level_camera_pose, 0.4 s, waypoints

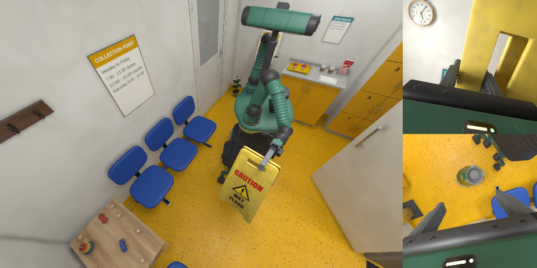R 573 1007 1553, 0 100 0, -66 -1 -75, 110. L 264 717 355, -65 7 -76, 5 100 5, 41. Base. Camera 2286, -4 78 62, 100 5 0
R643752638500600500434499425110 L566679339435507424505600505041 B500500500

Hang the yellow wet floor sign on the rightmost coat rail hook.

R643751637500600500434500425110 L566680337436507424505600506031 B500562444
